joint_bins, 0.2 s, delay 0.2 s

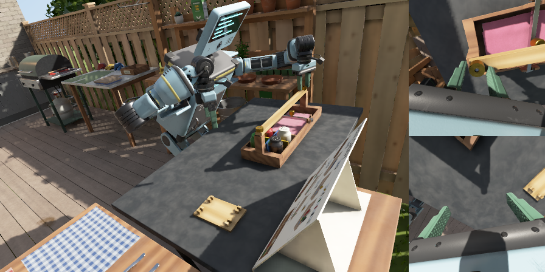R joints 144 69 -79 122 113 -111 8, 388 -329 1014, 0 -1 -100, 77 -64 1, 110. L joints 118 40 -61 94 88 -116 29, 541 239 962, -1 0 -100, -41 -91 0, 39. Torso joints 312. Base. Camera 990 -1011 1425, -61 64 -47, 77 62 -17

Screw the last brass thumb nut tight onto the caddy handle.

128 128 128 128 128 128 128 254 128 128 128 128 128 128 128 78 128 128 128 128
